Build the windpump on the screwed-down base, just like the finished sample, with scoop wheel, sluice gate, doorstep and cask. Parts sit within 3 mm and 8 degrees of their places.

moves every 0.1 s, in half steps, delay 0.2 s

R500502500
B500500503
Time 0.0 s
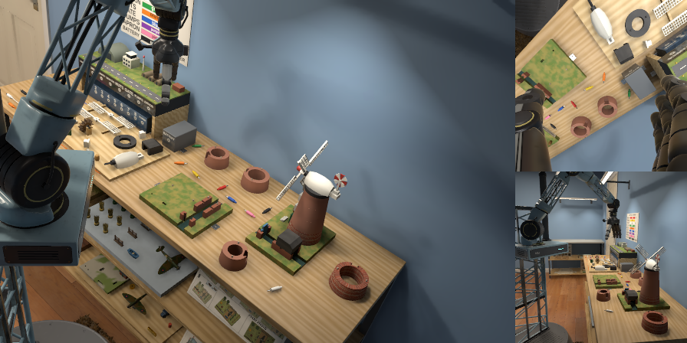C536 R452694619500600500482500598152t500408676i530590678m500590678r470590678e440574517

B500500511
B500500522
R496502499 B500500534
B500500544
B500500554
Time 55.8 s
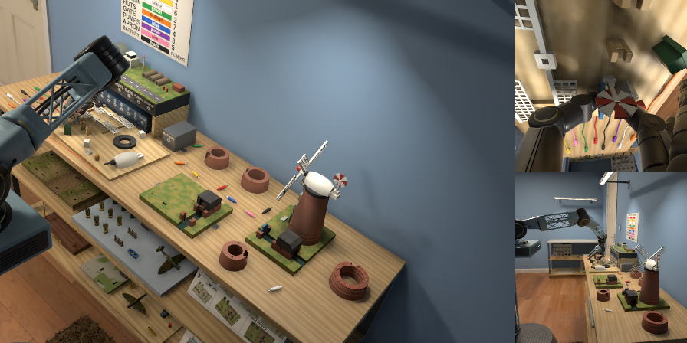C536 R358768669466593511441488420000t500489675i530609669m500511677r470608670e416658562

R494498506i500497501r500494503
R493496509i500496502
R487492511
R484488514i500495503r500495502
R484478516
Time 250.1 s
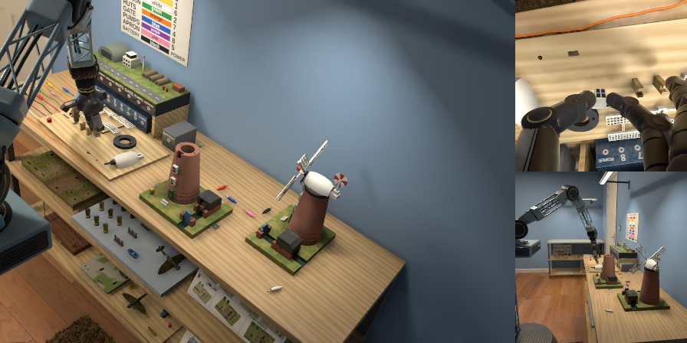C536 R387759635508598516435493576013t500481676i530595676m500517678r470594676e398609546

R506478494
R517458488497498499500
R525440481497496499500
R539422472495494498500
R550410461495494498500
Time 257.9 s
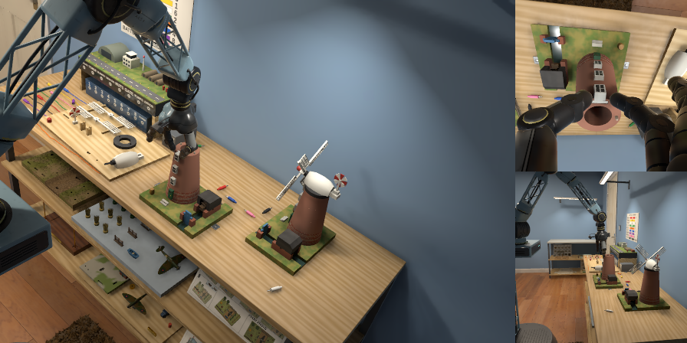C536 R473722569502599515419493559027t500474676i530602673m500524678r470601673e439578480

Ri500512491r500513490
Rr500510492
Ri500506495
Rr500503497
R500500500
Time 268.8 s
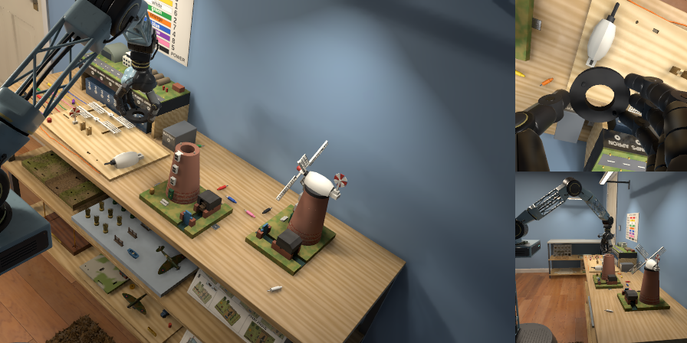C536 R430727628498600502409498541083t500445676i530540678m500550678r470539678e430602527

R578456422497548499500
R582470420497548499500
R583482418498548501500
R587494415500548500500
R588500414499548498500
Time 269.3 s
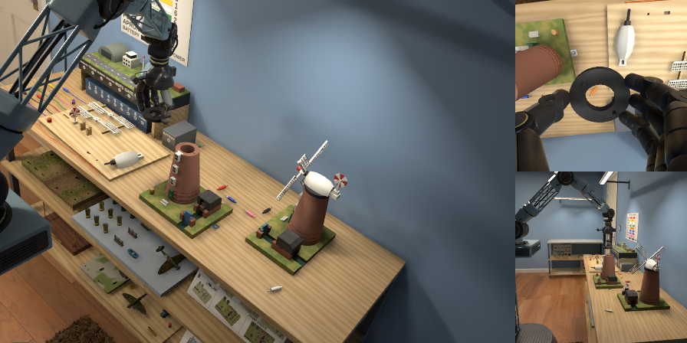C536 R449713609499600502435498576082t500445676i530540678m500550678r470539678e430588510

R583502418497546499500
R578504422498542501500
R567506432500536500500
R555508445499530498500
R536512464497520499500
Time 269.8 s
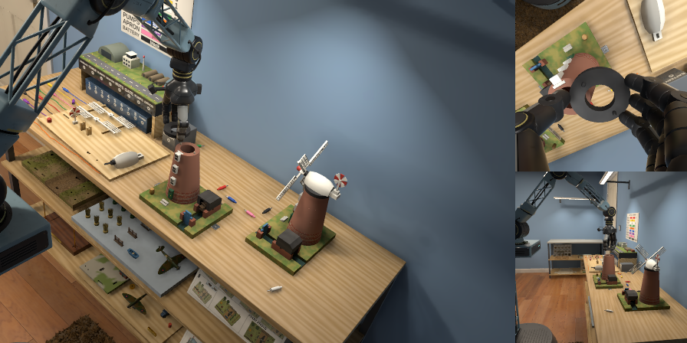C536 R471713588500600502471498596082t500445676i530540678m500550678r470539678e432582499

R524514477498512501500
R513512489500506500500
R504510494
R498508501499500498500
R498508501
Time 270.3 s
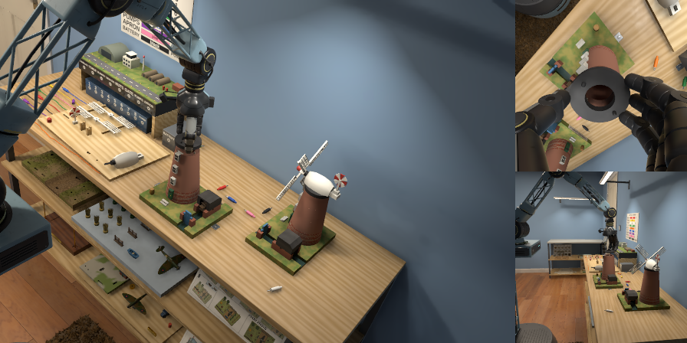C536 R480715579500600502488498599082t500445676i530540678m500550678r470539678e433581496

hold
hold
hold
R501504502
hold
R502508499
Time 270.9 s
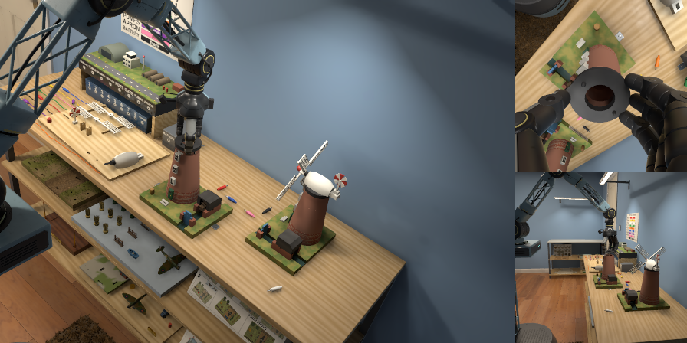C536 R480716579501600501488499599082t500445676i530540678m500550678r470539678e433581496

R500510500501500502500
R500514500
R500514500
R500512500502500499500
R500510500
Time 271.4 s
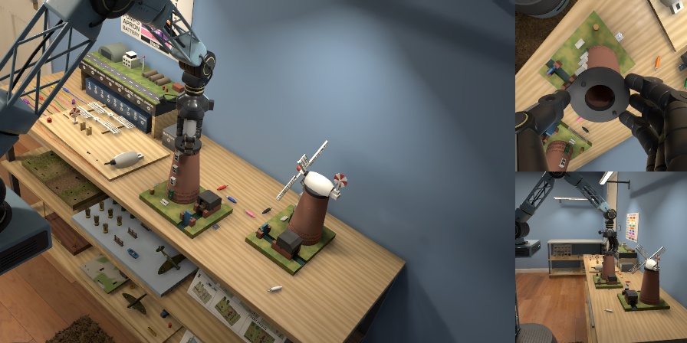C536 R480718579500600502488498599082t500445676i530540678m500550678r470539678e434582497

R500510500
R500512500
R500510500
R500508500
hold
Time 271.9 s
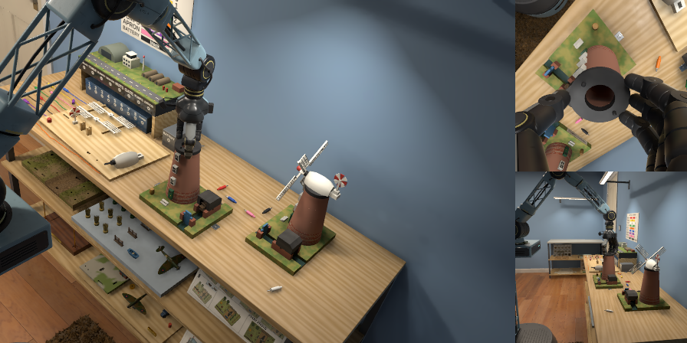C536 R480720579501600502488498599083t500444676i530540678m500550678r470539678e435583497

hold
Rt500510499i500498499m500490499
Rt500503500i500499500m500497500r500499500
Rt500499500i500501500m500501500r500501500
hold
Rt500499500i500501500m500501500r500501500
Ri500502500m500501500r500502500
Rt500497500i500503500m500503500r500504500
Rt500493500i500509500m500507500r500509500
Rt500489500i500515500m500509500r500515500
Rt500492500i500517500r500517500
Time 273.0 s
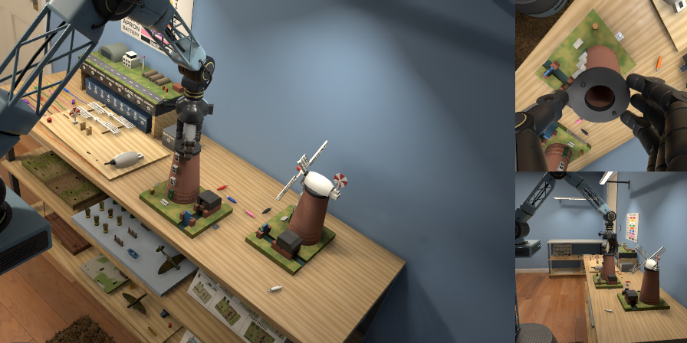C536 R480721579501600502488498599089t500441676i530543678m500553678r470542678e435583498

Rt500497500i500512500m500503500r500512500
Rt500501500
Rt500502500
Rt500503500
Rt500503500
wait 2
R500498500
R500492500
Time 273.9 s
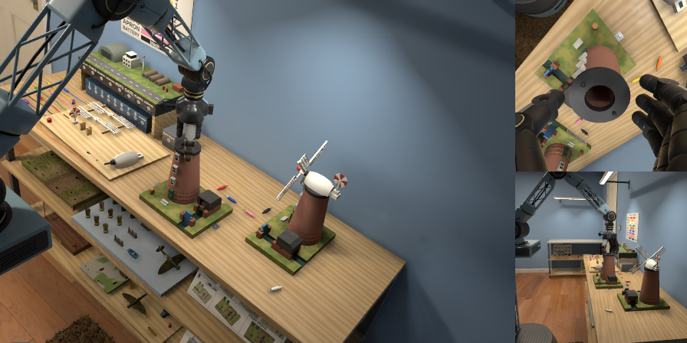C536 R480721579501600503488498599101t500436676i530560678m500561679r470560678e435583498

R500482500
R502474499
R502468499
R500470500
R500474500
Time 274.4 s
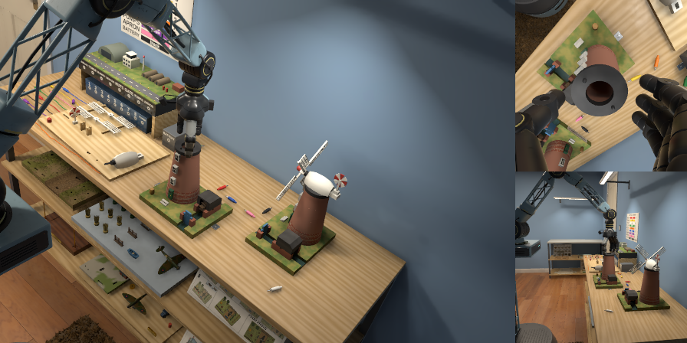C536 R480717579501600503488497599101t500437676i530560678m500561679r470560678e434582496

R500482500
R500490500
hold
hold
hold
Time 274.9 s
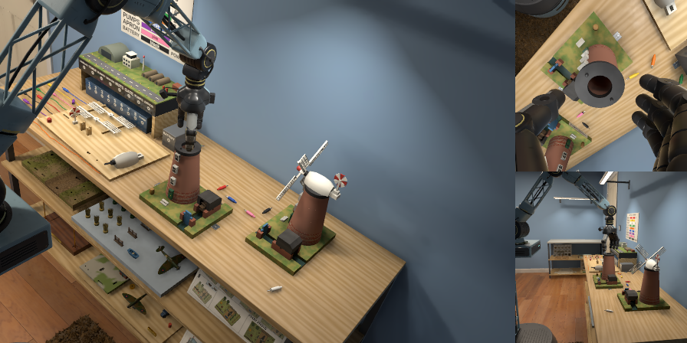C536 R480711579501600503488497599101t500437676i530560678m500561679r470560678e432580494

hold
R491502505500498500500t500502500i500498500r500498500
R479502512500494500500t500505500i500495500m500496499r500495500e494494494
R459502523500490500500t500509500m500492499
R444502533500486500500t500510500i500495500m500490500r500495500
R423502546500482500500t500502500i500495500m500495500r500495500
R408506553500478500500t500499500i500495500m500496500r500495500
